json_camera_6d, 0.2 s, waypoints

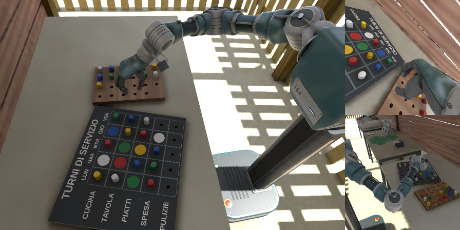R -146 -97 798, -7 57 82, -95 22 -23, 34, tips 15 22 124, 24 71 126, 7 71 125, -10 40 66, -21 39 59. Base. Camera 715, 7 -56 -82
{"arm": {"position": [-0.146, -0.097, 0.798], "rotation": [0.306, 0.796, -0.523, -0.950, 0.216, -0.227], "gripper": 0.034, "thumb": [0.015, 0.022, 0.124], "index": [0.024, 0.071, 0.126], "middle": [0.007, 0.071, 0.125], "ring": [-0.010, 0.040, 0.066], "little": [-0.021, 0.039, 0.059]}, "base": [0.000, 0.000, 0.000]}

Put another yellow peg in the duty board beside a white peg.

{"arm": {"position": [-0.170, -0.138, 0.827], "rotation": [0.238, 0.810, -0.536, -0.969, 0.160, -0.189], "gripper": 0.034, "thumb": [0.015, 0.023, 0.124], "index": [0.024, 0.071, 0.126], "middle": [0.007, 0.071, 0.125], "ring": [-0.010, 0.040, 0.066], "little": [-0.021, 0.039, 0.059]}, "base": [0.000, 0.000, 0.000]}
